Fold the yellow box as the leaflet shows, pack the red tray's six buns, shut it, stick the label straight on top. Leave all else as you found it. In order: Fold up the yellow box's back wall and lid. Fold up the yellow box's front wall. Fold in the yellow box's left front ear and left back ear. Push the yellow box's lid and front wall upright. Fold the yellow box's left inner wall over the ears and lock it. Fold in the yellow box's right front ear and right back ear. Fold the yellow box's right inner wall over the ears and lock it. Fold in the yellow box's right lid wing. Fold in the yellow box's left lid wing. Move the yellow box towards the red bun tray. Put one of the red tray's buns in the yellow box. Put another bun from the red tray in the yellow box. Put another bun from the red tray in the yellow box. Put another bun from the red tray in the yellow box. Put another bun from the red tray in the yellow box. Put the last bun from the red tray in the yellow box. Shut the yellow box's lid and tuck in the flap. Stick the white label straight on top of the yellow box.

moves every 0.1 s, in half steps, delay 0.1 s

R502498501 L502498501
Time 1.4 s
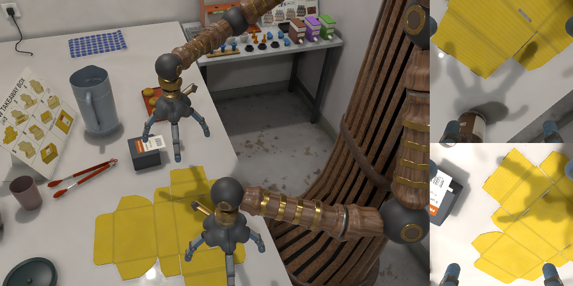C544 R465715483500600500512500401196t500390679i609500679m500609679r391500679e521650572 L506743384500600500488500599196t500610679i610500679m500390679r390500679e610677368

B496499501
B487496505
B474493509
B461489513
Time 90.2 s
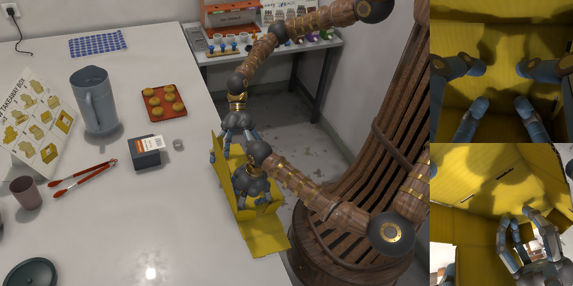C544 R523750490502578437540442429196t500390679i610500679m500610679r390499679e574688623 L529766454494598517587513452058t500539678i540500679m500461679r461501679e608694369

Rr501502500
Rt500501500i499500500m500499500
R502500496503500499500t500502501i497500501m500497501r503501501 Lr495499502
R500500496502504501500t500508503i488500504m500488504r512500504
R501500494504504502500t500516504i476500506m500476506r525500506 Lt500517506
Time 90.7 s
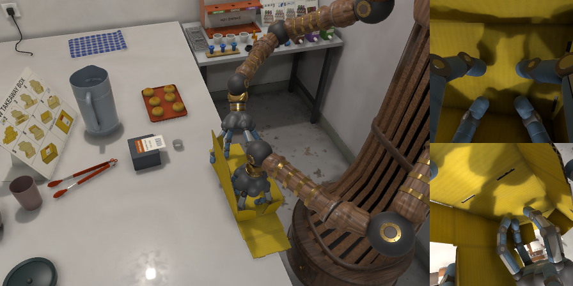C544 R522751490501578438540443428196t500391679i608500679m500608679r391500679e574688623 L529766454494598517587513452058t500538678i540500679m500461679r461500679e608694369

R501502494504504502500t500526505i460500506m500460506r541500506
R499504493m500468504r536500505
R499504493501500498500t500519502i467501502m500470501r535500502 Lr494499502
R501504494499500497500t500504500i485501501m500492500r519499501
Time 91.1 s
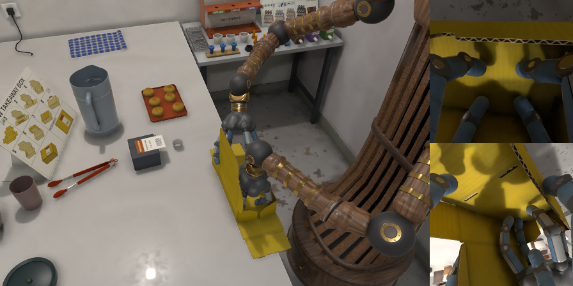C544 R522750489498579438538444427135t500417685i582499685m500571686r414501685e574689623 L529766454494598516587513452058t500538678i540500679m500461679r461500679e608694369

R501506494499500497500t500507500i476501500m500489499r528499501 Lt500517506r494499502
R502506492499500497500t500476495i512501493m500530493r491499494 L502526501507500503500
R500506491499500497500t500484494i513502492m500528493r491499492 Lt500516506r493499502
R500506491499502497500t500488494i514502491m500528494r489499491
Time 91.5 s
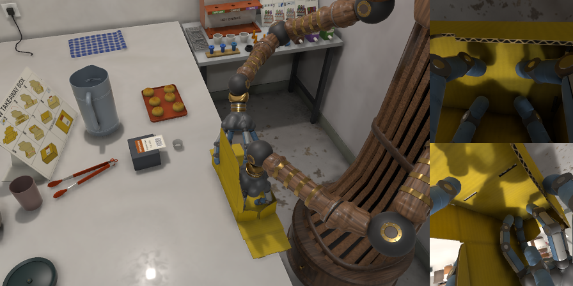C544 R522751489499578437537442428141t500412683i584498683m500573684r413501683e574689623 L529766454494598517587514452058t500538678i540500679m500461679r461500679e608694369

R498504495499502497500i510502494m500511497r492499494
R497502496499500497500t500503499i505502496
R498500495499500497500t500501500i502502498 Lr493498503
Ri499501500r500499500 Lr492498503
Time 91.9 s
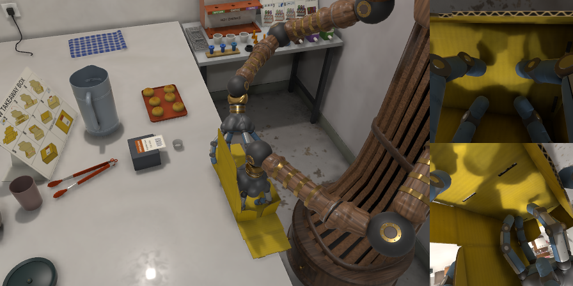C544 R521751488500577436536441428163t500408679i598500675m500591679r404500675e574690622 L529766454495598517587513452058t500538678i540500679m500461679r461500678e608694369

R501500498i497501501r501500501
Ri496501502r503500502 Lt500515506
Ri495501503r503501502
Ri494501504r504501503
Ri493501503
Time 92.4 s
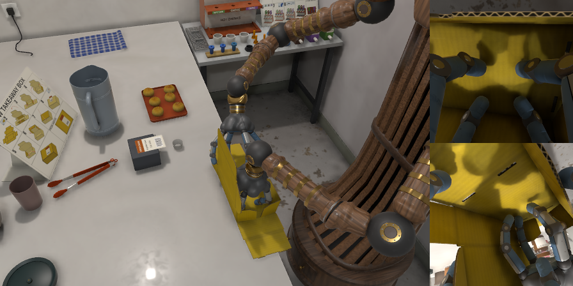C544 R521751488500577436536440428164t500408679i597500676m500591679r406500677e574690622 L529766453495598517587513452058t500538678i540500679m500461679r461500679e608694369

Ri493501503r503500502 Lr491498503
Ri493501502
Rr502500501 Lt500515505
Ri495500502
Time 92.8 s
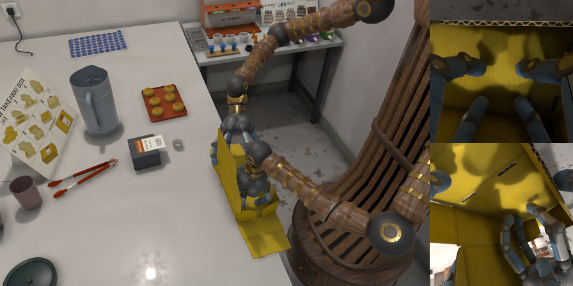C544 R521751488500577436536440428164t500408679i592500679m500591679r409500679e574690622 L529766454495598517587513452058t500538678i540500679m500461679r461500679e608694369

hold
hold
Lt500514505
R499502497496502500500t500501500i499500500 L502526501504502506500r490498503
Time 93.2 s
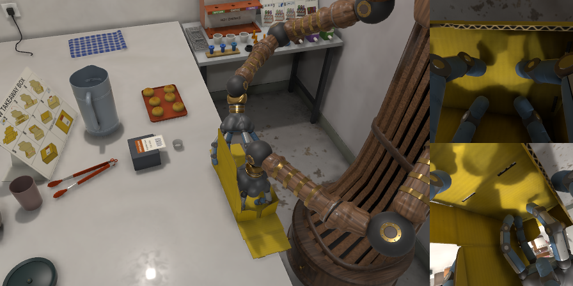C544 R521751488501577436536440428164t500408679i591500680m500591679r409500679e574690622 L529766454495598517587513452058t500538678i540500679m500461679r461500679e608694369

R499502497491502500500t500506501i493500501m500493501r507500501 L499524502499502511500
R499502497487502498500t500514501i482500501m500481501r519500501 L497524501497502512500
R499502497487502498500t500524500i466500499m500465499r535500499 L497524501496504514500
R498502499487502498500t500521499i467501498m500469498r532500498 L497522501496504514500r495500502
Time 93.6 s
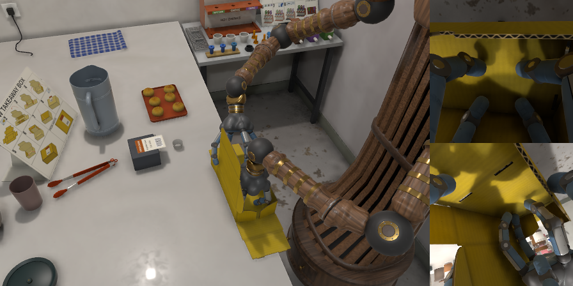C544 R521751487501572431534435432143t500417680i584499680m500580680r417501680e577693622 L529766454491599512585514450058t500538678i540500679m500461679r456498680e607693369

R499502497486500498500t500513499i472501498 L497522501496504514500r498501501
R499502497490500498500t500484500i505501499m500523500r494500499 L499520502497502512500r502501500
Rt500481500r493500499 Lr507501498
Rt500485499i504502498r494500498 Lr508501497
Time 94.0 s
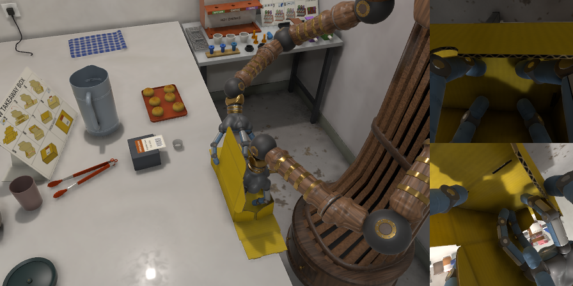C544 R520751487502567426533429437123t500425680i583499680m500567680r418500680e581696622 L528766454486599507584515447058t500538678i540500679m500461679r453499682e605692370

Rt500493499i505502498m500512498r494500498
Ri503502499m500505499
hold
Rr498501500
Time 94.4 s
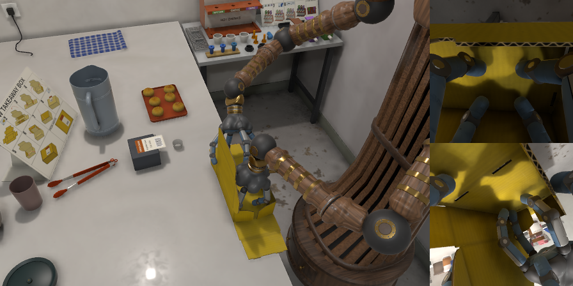C544 R520752487502567426533429437153t500413679i590500678m500586679r411499678e581697622 L528766454486599507584515447058t500538678i540500679m500461679r460500679e605692370

Ri499501501r500501501
R500502500i498501501
R500510500i497501501r502501501e500502500
R501514498r503501501e501504498 L505500503e508502493
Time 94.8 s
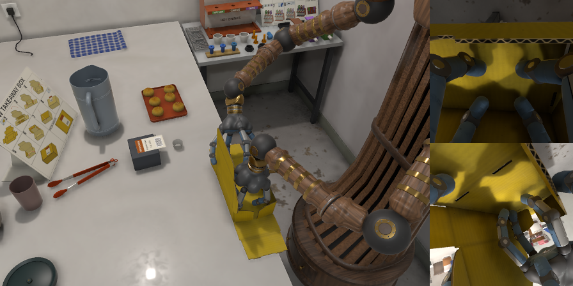C544 R520752487502567426533429437153t500414679i591501678m500586679r409500678e581697622 L528766454486599507584515447058t500538678i540500679m500461679r460500679e605692370

Ri496500501e502506496 L509460509503494504500e498488490
Rt500495500i495498501r504499501 L514424502t500510503
Rt500492500i495497501 L518404491500496504500t500495498
Rt500491500i495496501 L525420465499498506500t500490497i501500500m500498500r499500500
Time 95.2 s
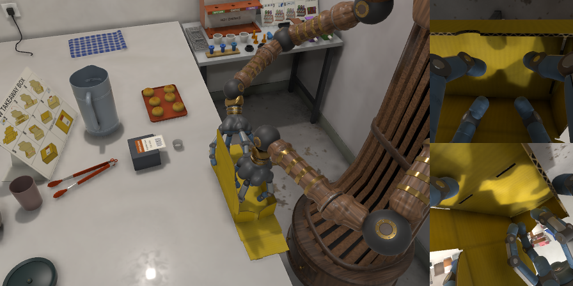C544 R520753487502567426533430437149t500418679i589503678m500586679r411501679e581696622 L529754454485599507585516450071t500552683i540500679m500461679r460500679e604690368

Rt500490500i495495501r504498500 L532452438496500509500t500490497e540476448
Rt500490500 L538478416493500510500t500496498i502500500m500498500e557478441
Rt500489500i496495501 L542492411490500511500t500499499r499500500
R503508499498500499500t500488499 L546500411490498513500t500501499i502500500m500498500r498500500
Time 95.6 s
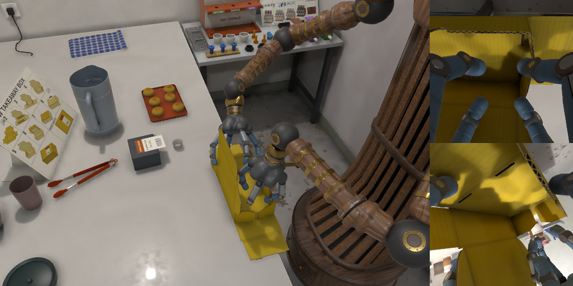C544 R520752487502567426533430437150t500417679i587501679m500586679r413500679e581696622 L536745440478597503584521450063t500542679i541500679m500459679r459500679e613685357

Rt500488499 L551504416489496515500
Rt500487498 L554512419490496517500t500502500i502500500m500498500r498500500e596492452
Rr502500500 L555520422490494517500e603494456
Rt500486498i498496500r502501500 L556526423491492520500t500502500i502500500m500498500r498500500e614500465
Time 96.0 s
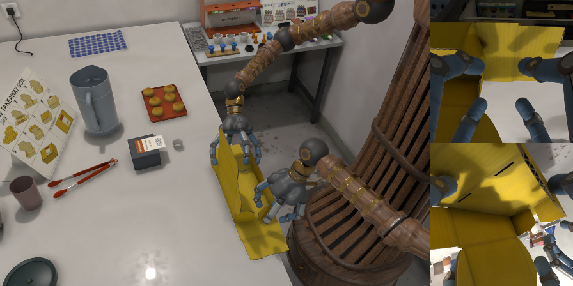C544 R520752487502567426533430437151t500416679i586500679m500586679r413499679e581696622 L547747421466594495582527450066t500543679i543500679m500457679r457500679e634683345

L557532425492490523500e626504473
Rt500485498 L560536429493488523500t500502500i502500500m500498500r498500500e632504483
Rr501501500 L559538431493488523500t500501500
Rt500485498i499497500 L546528449496492518500
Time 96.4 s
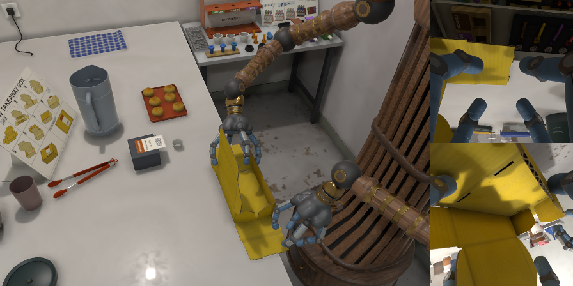C544 R520752487502567426533430437152t500415679i586499679m500586679r414499679e581696622 L560754404451586486580539455070t500545679i544500679m500455679r455500679e662684340

Rt500485498 L522514477
Rt500484498r500502501 L504504495
Ri499498500 L499500502498500499500
Rr500502501
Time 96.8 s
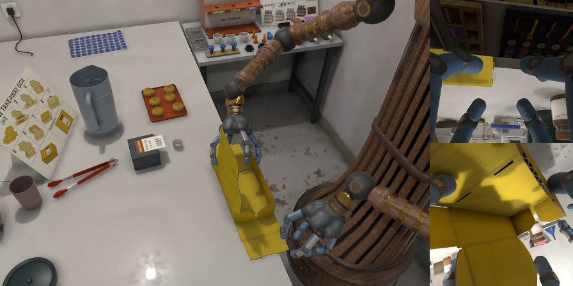C544 R520752487502567426533430437152t500415679i587499679m500586679r413499679e581696622 L564757399446583484579543456071t500545679i545500679m500455679r455500679e676683340

Rt500483498
Ri499499500r501502500 L507514499502494505500
Rt500483498 L517542497504486515500
Rt500482498 L520560496508480521500
